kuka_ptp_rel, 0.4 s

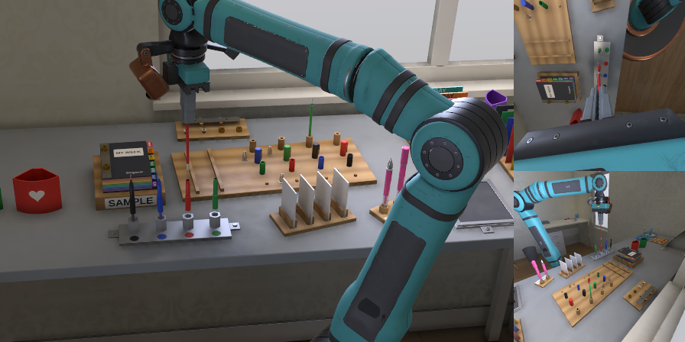R joints -63 -21 107 0 93 -61, 231 337 273, 0 1 -100, -83 -55 -1, 2. Camera -1189 -23 1047, 84 13 -52, 17 -98 3

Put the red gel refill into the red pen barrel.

PTP_REL {A1 0.28, A2 -0.02, A3 1.28, A4 0.31, A5 -0.80, A6 -0.25}
GRIP(0.4)
